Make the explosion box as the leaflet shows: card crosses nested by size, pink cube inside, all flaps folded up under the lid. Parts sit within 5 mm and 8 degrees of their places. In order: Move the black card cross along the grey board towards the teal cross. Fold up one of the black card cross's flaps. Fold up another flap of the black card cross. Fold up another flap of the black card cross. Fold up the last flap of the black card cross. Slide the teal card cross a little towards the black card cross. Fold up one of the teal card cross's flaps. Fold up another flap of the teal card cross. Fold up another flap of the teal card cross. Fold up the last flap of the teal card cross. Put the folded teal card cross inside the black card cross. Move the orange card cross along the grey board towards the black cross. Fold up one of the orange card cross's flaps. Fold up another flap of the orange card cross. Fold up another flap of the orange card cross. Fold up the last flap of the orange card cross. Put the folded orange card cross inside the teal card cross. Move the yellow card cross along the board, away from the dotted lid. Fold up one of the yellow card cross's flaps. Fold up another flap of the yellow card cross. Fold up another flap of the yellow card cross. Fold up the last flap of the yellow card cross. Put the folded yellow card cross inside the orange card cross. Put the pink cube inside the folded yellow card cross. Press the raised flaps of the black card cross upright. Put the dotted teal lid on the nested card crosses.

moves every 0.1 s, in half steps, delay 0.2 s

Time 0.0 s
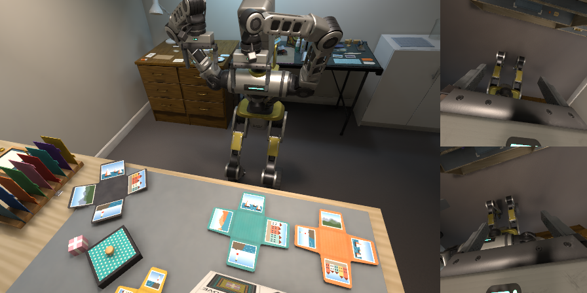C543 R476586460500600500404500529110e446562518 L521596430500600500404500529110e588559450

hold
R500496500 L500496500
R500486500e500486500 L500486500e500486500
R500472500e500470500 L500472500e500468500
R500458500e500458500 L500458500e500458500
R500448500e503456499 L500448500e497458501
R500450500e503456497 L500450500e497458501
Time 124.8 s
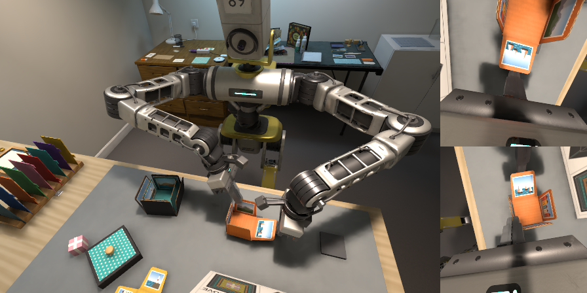C543 R505640340540588473471485406001e421578388 L529647320484599505529500596000e603588348

L454478516e468484489
L447488517501500503500e460486487
L448502515505500513500
L453516515509500525500
L460526512510500532500
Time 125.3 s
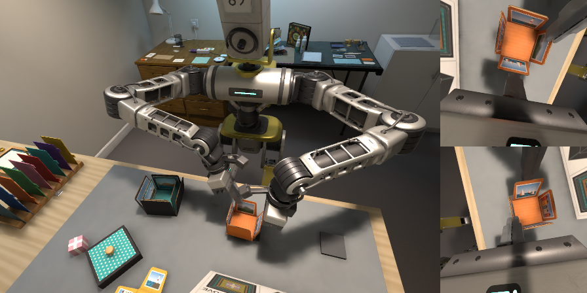C543 R505640340541587473471485406001e421578388 L518642323482598506529500596000e596585345

L465530511509500534500
L470530509509500534500
R499500497503500499500 L479528509509500530500
R497500492513500495500 L487522505505500519500
R496500490523500492500 L492516503
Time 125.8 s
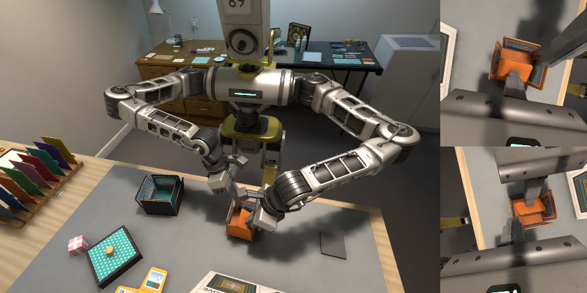C543 R505640340541587473471485406001e421578388 L509649326454588514529500596000e601597347

R497500492518500494500 L495510502502500501500
hold
hold
hold
hold
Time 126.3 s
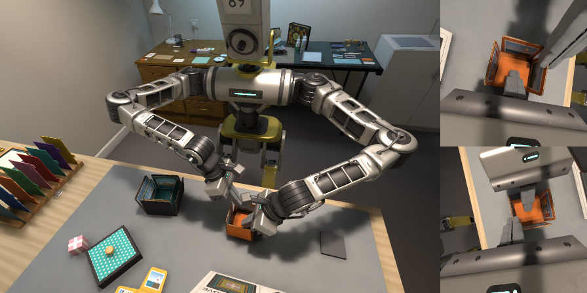C543 R505640338544588484470497405001e421581387 L507651327449585516529500596000e601599347

hold
R502500501500500500513
hold
hold
hold
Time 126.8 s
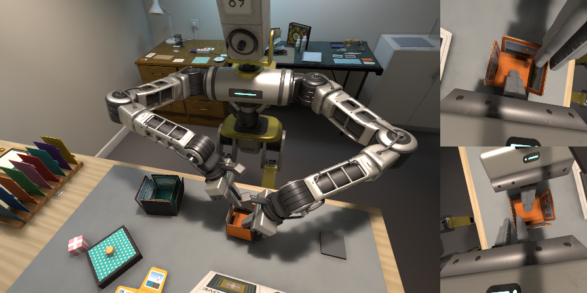C543 R505640338544588484470497405014e421581387 L507651327449585516529500596000e601599347

hold
R498496499
R500492500
R500478500 L503496499
R502466496500500500540 L508492497
R504474476502500501540e521486487 L506492496498500499500
R509492454505500504540 L503496499
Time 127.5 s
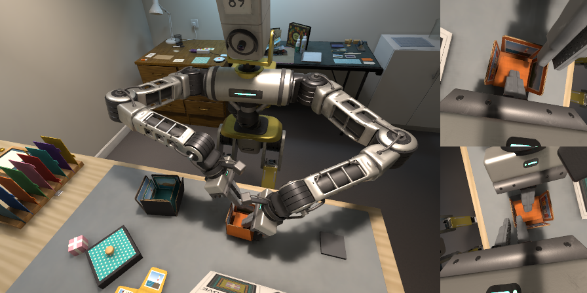C543 R505636338544588483470497405016e421579387 L508650327450585516529500596000e601599347

R512502446507500505540
R510504454507500505540
R505502474503500503519
hold
R498498499500500500500
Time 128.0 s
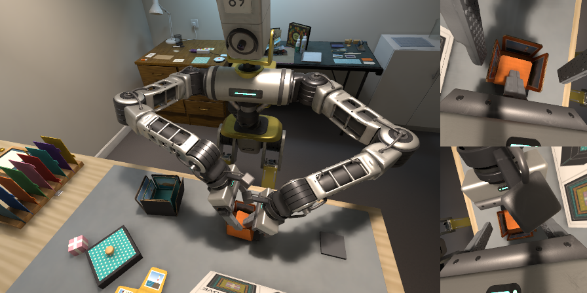C543 R507635327541591488471500404104e431580381 L508650326450585515529500596000e602598347

hold
R500500500
R500502500
R500514500
R500524500500500500472
R500520500
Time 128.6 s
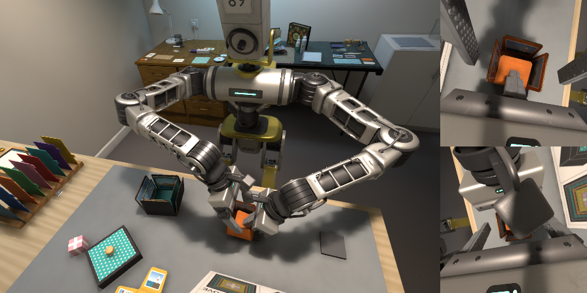C543 R507635327541591488471500404104e431580381 L508650326450585515529500596000e602598347

R500510500
hold
hold
R500500500500500500488
hold
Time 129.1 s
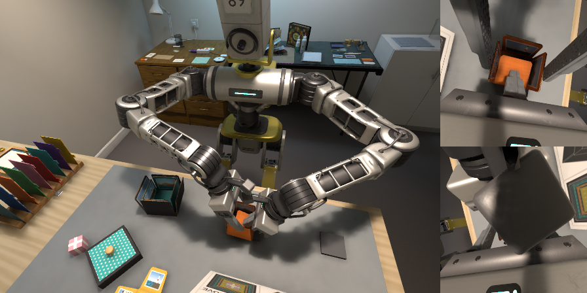C543 R507639327541591488471500404076e431582381 L508650326450585515529500596000e602598347

hold
hold
R500500500500500500492
hold
L500498500
L510482498
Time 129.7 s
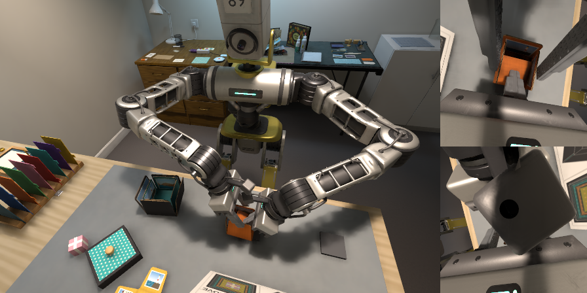C543 R507639327541591488471500404056e431582381 L508650326450585515529500596000e602598347

L523462492
L533444488
R500500500500500500503 L540434487e528470512
Re500498500 L542434487e525468513
R500500500500500500495 L542446487501500498500
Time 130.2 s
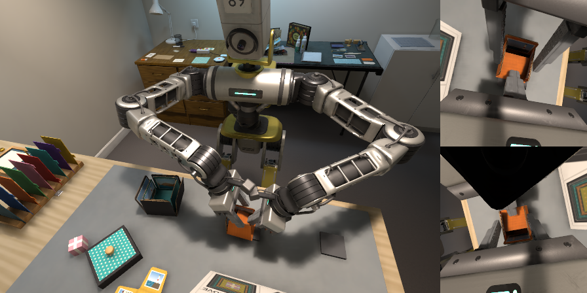C543 R507639327541591488471501404056e431582381 L514641325450585515529500596000e606593349

L552476485501498498500
R500500500500500500495 L563502483499498497530
L560520486
R500498500 L548524488
R498492499500502500500 L534522491501498498500
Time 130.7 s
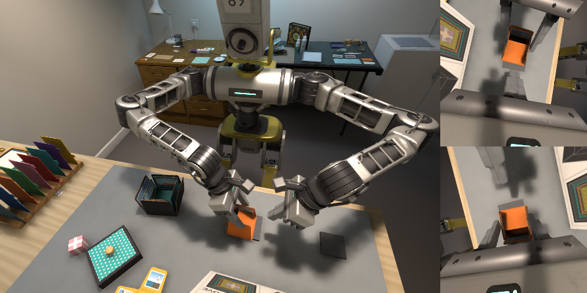C543 R507639327541591488471501404058e431582381 L528633321451586514528500596021e615592354

R496482500500506500500 L524514495499498497500
R490472504500518500500 L514508497
R484462508500530500500
R474454511500534500500e478454526 L500500500
R462450514500536500500e473450534
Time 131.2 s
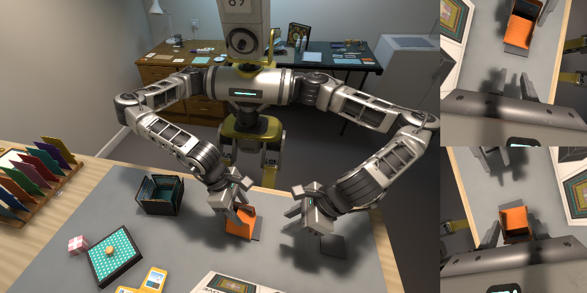C543 R506634327539591484462500408058e428577383 L535637319452587514527500596030e618593357

R451442518500536500500
R443438522502536501500
R435444525502536501500
R427460530500536500500
R420480531500536500500e451480564
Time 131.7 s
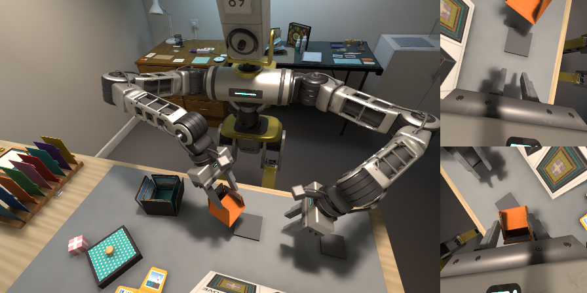C543 R491618333531591471431500428058e419566394 L535637319452587514527500596030e618593357

R414494533502534501500e453490565
R413500533502534501500e453500565 Le498492499
R413502533502536501500e455506566
R413500533500536500500e461508566
R414502533502536501500e467510564
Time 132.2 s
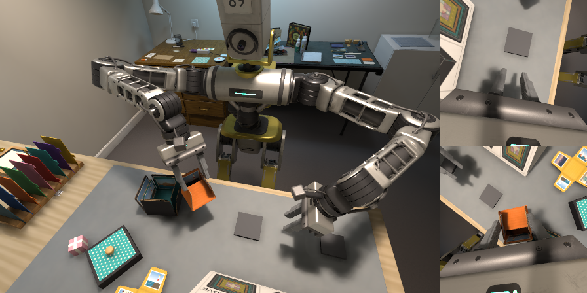C543 R469615341520591462411501455058e406564412 L535637319452587513527500596030e618592357

R421500532502536501500
R431500530500536500500
R442500524500536500500
R451500518502536501500
R462500512501536503500
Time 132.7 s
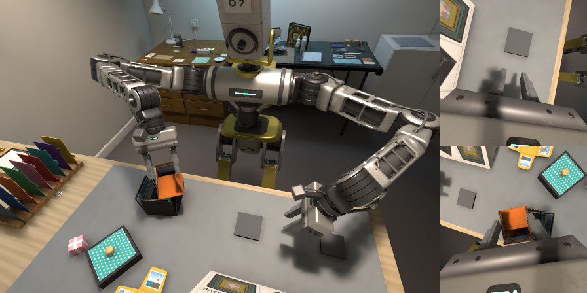C543 R450615349508591458401501484058e398568427 L535637319452587513527500596030e618592357

R475500509499534502500
R487500505500522500500
hold
hold
hold
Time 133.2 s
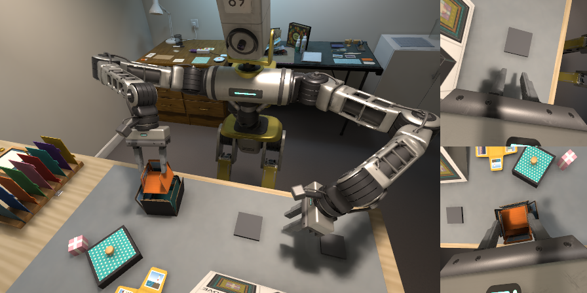C543 R442615351496591458401500510058e397568429 L535637319452587513527500596030e618592357

R497512497500498500500
R493522495500496500500
R494530498e497508501
R498532499e498506499
R500536500e499508497
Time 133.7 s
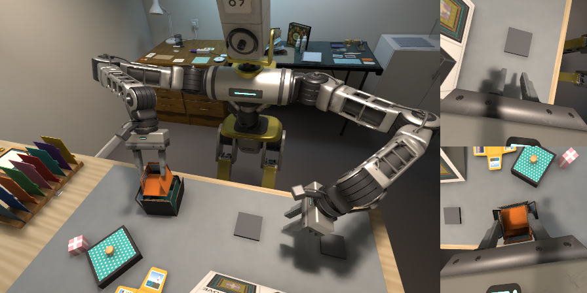C543 R442620351497591458400500509058e397569429 L535637319452587513527500596030e618592357

R500544500
R500550500
R500552500
R499550502
R499544502
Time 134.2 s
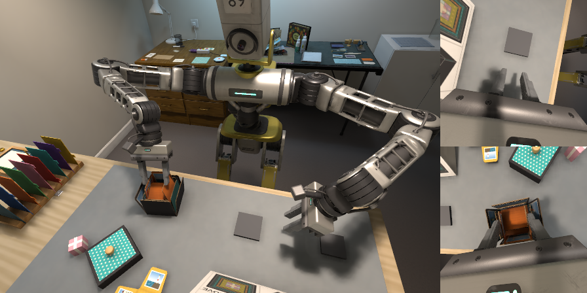C543 R442631351497591458400500509058e396573428 L535637319452587513527500596030e618592357

R500532500
R502522501
R500512500
R500506500500500500510
R500502500500500500507
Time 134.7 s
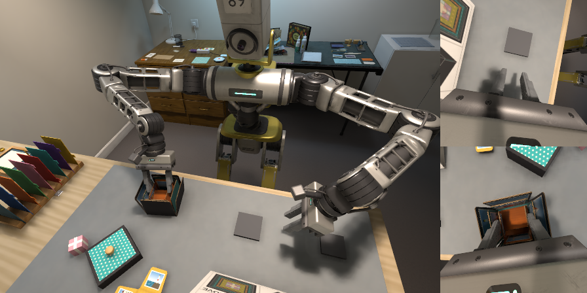C543 R442639351497591458400500509058e396576426 L535637319452587513527500596030e618592357

hold
hold
R500500500500500500509
hold
hold
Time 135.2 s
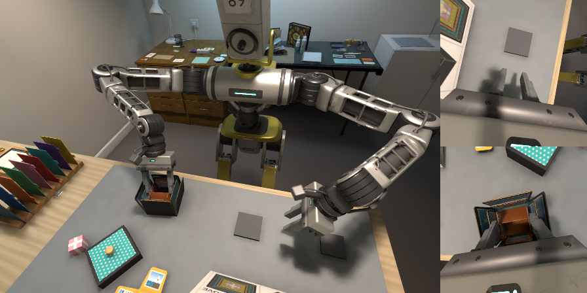C543 R442640351497591458400500509075e396576426 L535637319452587513527500596030e618592357

hold
hold
hold
R500500500500500500514
hold
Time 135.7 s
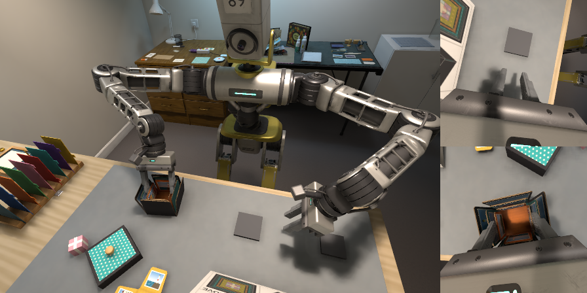C543 R442640351497591458400500509075e396576426 L535637319452587513527500596030e618592357

hold
hold
hold
hold
R500490500
R500478500
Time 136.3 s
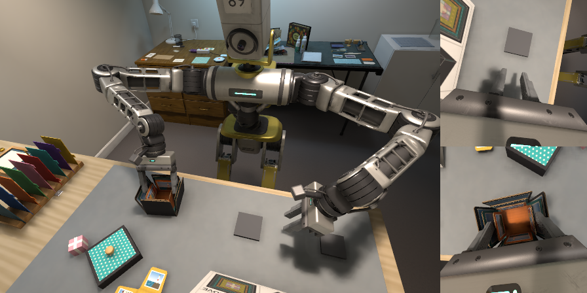C543 R442640351497591458400500509089e396576426 L535637319452587513527500596030e618592357

R500464500e501484507
R500458496e506478502
R503462473503502499500
R504470450506506500490
R507484427507506499500
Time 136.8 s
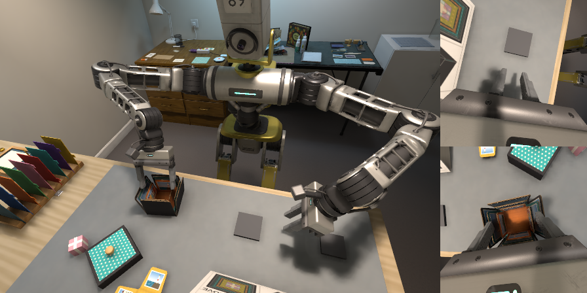C543 R442631349497591459400501509089e397572426 L535637320452587513527500596030e618592357

R509496412507506499500
R508500408507506499500
R509500406507506499500e550492421
R507500405505506498500e554498423
R506502407504506500500e558506424
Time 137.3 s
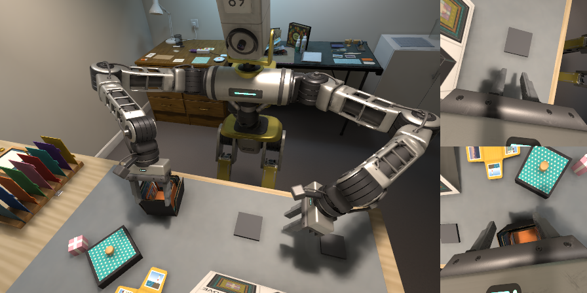C543 R444629329496594465401501515079e408568405 L535637319452587513527500596030e618592357

R507514410504506500500
R508528414506506500500
R505548422507506499500
R504562434505508498500
R502562449504508500500
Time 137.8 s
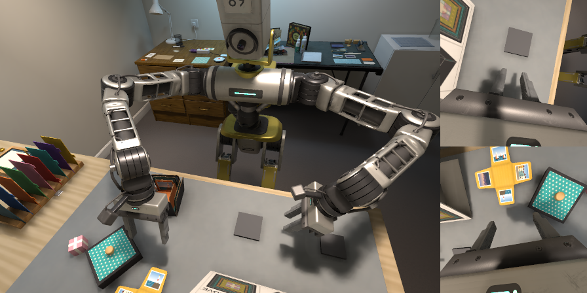C543 R446633305495596472402501520079e425575385 L535637319452587513527500596030e618592357

R502552460504506500500
R500540474506506500500
R499532487506506500500
R500518494
hold
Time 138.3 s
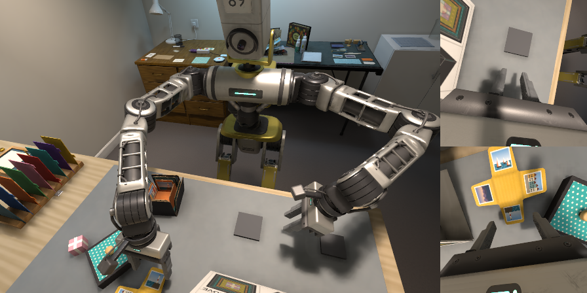C543 R447647293494598479404500527079e439586376 L535637319452587513527500596030e618592357

hold
hold
R498512499
R500524500
R502530501
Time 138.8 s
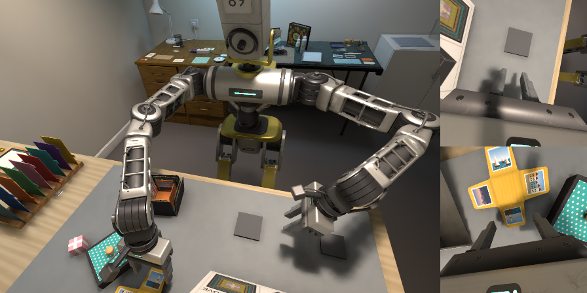C543 R447650293494598479404500527079e440587376 L535637319452587513527500596030e618592357

R500526500
R500522500
R500514500
R500506500
hold
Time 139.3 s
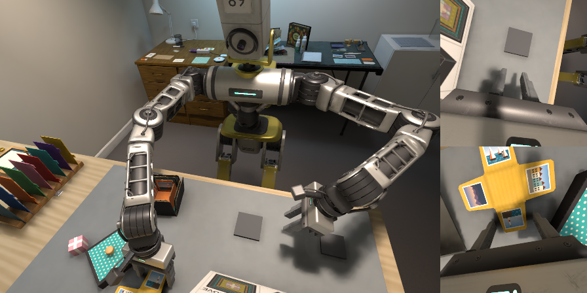C543 R447655293494598479404500527079e440591375 L535637319452587513527500596030e618592357

R500500500500500500479
hold
hold
hold
R500500500500500500490
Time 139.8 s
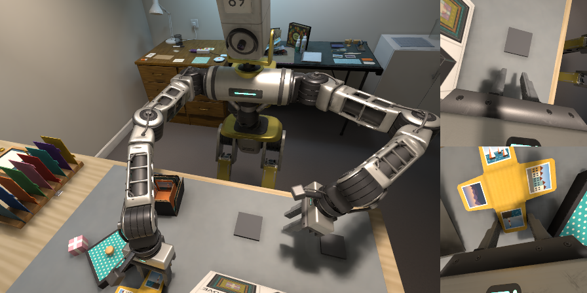C543 R447655293494598479404500527058e440591375 L535637319452587513527500596030e618592357

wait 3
R500500500500500500492
hold
hold
R499492502
R498484504e495482502
R495474507500498500500
R493468512500492500500
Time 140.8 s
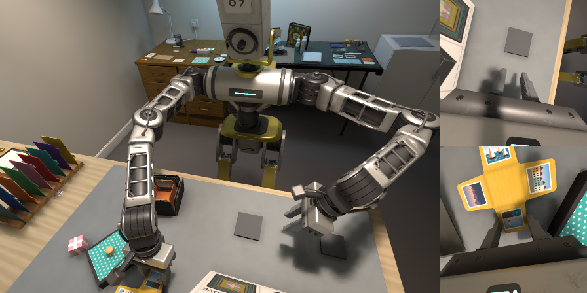C543 R447654293494598479404500527052e440589376 L535637319452587513527500596030e618592357

R487466525500480500500
R481464535500468500500
R477462545501462498500
R479462550501462498500
R492468555500462500500
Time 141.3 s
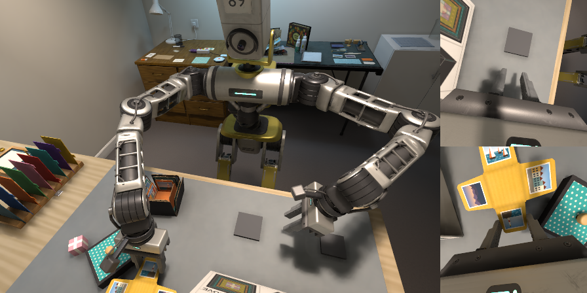C543 R443644301499597478400500506052e427582383 L535637319452587514527500596030e618592357

R511474557500462500500e454476542
R532486553502462501500e469480533
R545496547502462501500e480490522
R553500544503460499500e484498517
R553500544501460498500e488498512
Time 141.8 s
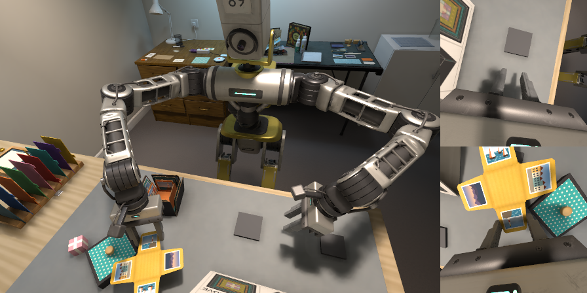C543 R446639314506597478403500474052e416577393 L535637319452587513527500596030e618592357

R554500542500462500500
R557502541500462500500
R560506534501462498500
R561514526501462498500
R565518516500462500500
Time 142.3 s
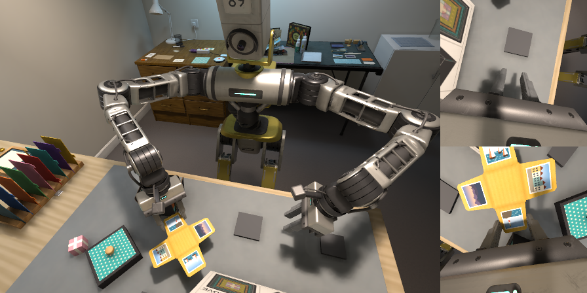C543 R462639326514597482421500438052e414577395 L535637319452587513527500596030e618592357

R564522512500462500500e523506475
R566524508500462500504
R564524507500462500500
R564524507500462500500
R560522508500464500500
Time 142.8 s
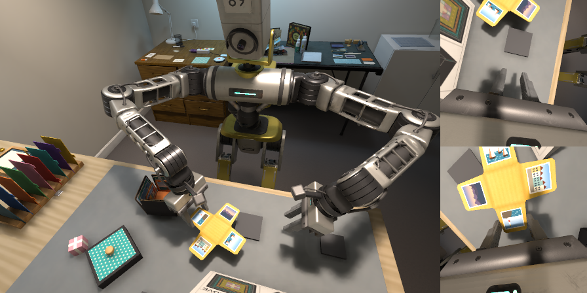C543 R480645330519598489448500415052e420580388 L535637319452587513527500596030e618592357

R552526506500466500500
R539526505500472500500
R526526505500484500500
R514524502
R506520500
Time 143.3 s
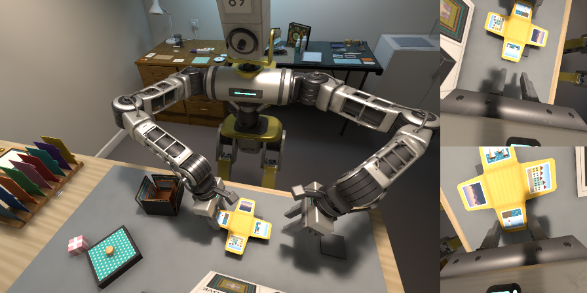C543 R491651331521598494472501404052e427585382 L535637319452587513527500596030e618592357

R503512499e503500499
R500506500e499494502
R500502500500500500516
hold
R500500500
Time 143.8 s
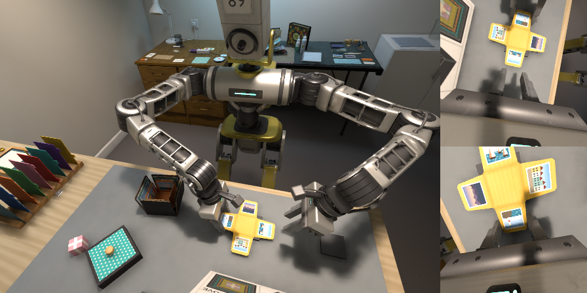C543 R493655332521598494473500404054e428585381 L535637319452587513527500596030e618592357

hold
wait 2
R505480504 L483508504
R513464510499500502500 L466516509
R535468525501500503500 L450526516
R556484543501500503460 L440530518
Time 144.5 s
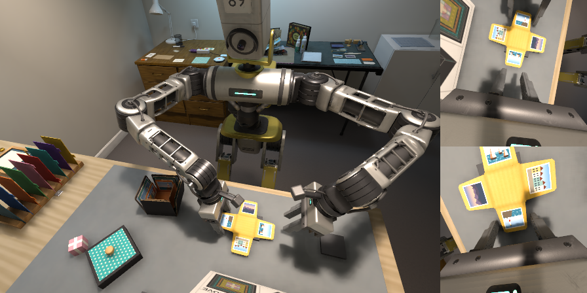C543 R494651333521598494473500404068e428583382 L531639320452587514527500596030e616593355

R573496554501500503460 L440532518
R577502558501500503460e540484482 L450530516
R573504554501500503465e545484482 L468528510
R559504546e538486486 L481522505
R543504533502500501500 L493512501
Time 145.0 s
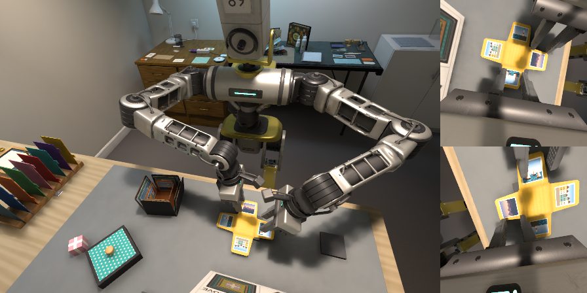C543 R512650346518598495473500404000e437579378 L518647324452587514527500596030e608596350

R527500522501500503500 L497504501
R515500511
hold
hold
hold
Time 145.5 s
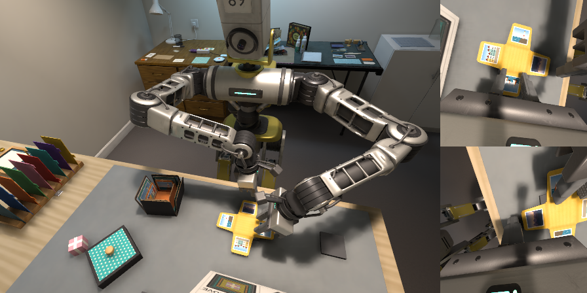C543 R518650352517598495473500404000e443578376 L517648325452587513527500596030e607597350

R500504500 L500508500
R501510498 L503516499
R499518497 L503516499
R500520496 L503512499
R502518496 L500512500
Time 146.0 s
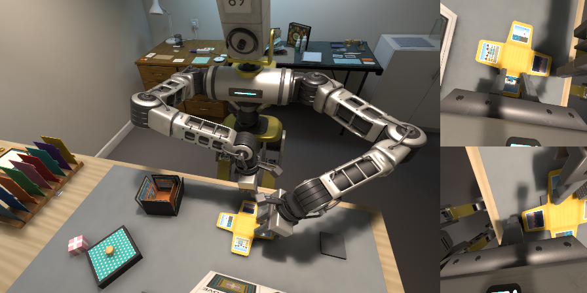C543 R518652351517598495473500404000e443579376 L517651324452587514527500596030e607598350

R502512496 L500514500
R498506490 L500510500
R494502482
R495494485
R497486492
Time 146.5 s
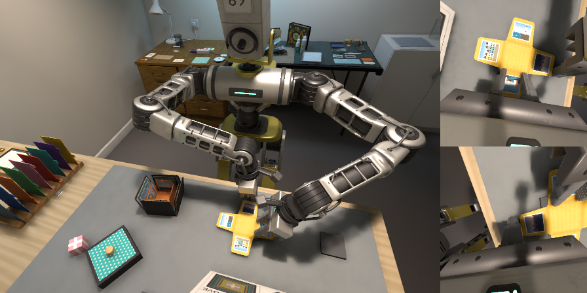C543 R518655349517598495473500404000e443581375 L517652324452586513527500596030e607599350

R497478492
R498474490
R497468486
R495466481
R492468473
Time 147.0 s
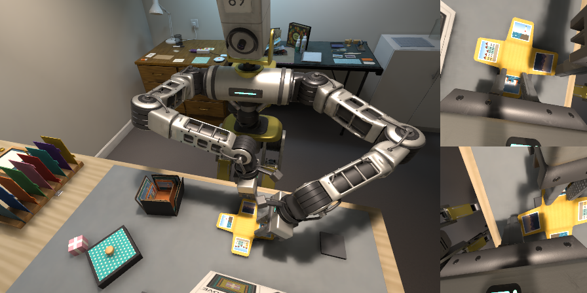C543 R517649348517599496473501404000e443579376 L517652324451586513527501596030e607599350

R490472468e501486503
R487480458e504490502
R485490453 Le498498499
R485502453
R488508456
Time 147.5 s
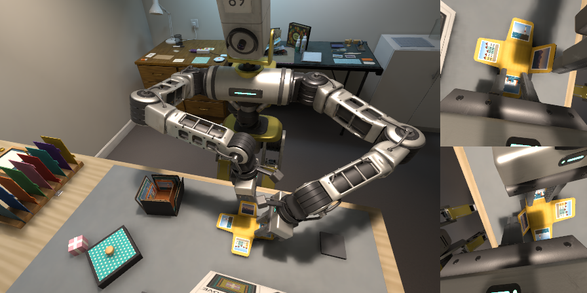C543 R515643337517598496473500404000e443577376 L517652324451586513527501596030e607599350

R488516460
R491520466
R490524472
R492526477
R495526485
